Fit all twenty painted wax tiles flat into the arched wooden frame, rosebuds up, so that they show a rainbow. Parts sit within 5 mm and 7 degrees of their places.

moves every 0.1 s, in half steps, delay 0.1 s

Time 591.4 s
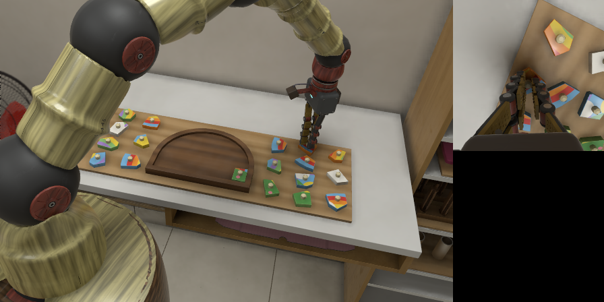C542 R570683475500600500524500403009e508552416

R467450484500466500500
R458464484500446500500
R453474481500434500500
R450482478499428502500
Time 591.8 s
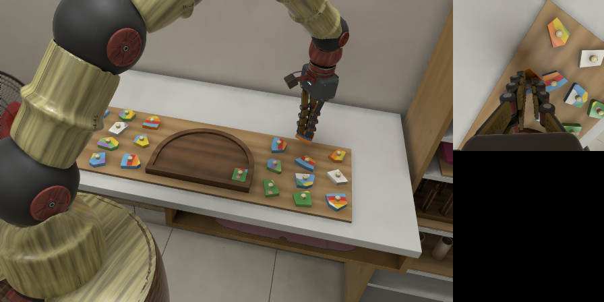C542 R565672473501600501545500411009e502543412

R448488475499426502500
R448492475500424500500
R448496475500424500500
R446496476500424500500
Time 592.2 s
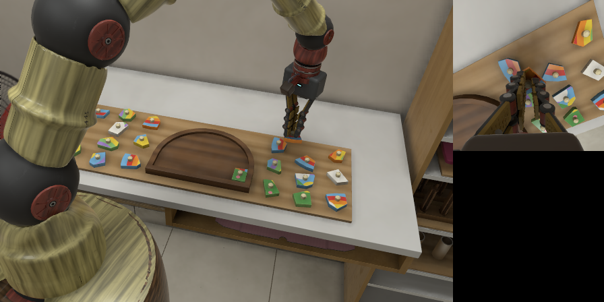C542 R554670468500600501585500447009e496535408

R446496476497424501500
R448496475497424501500
R449496476500424500500
R446498476502424501500
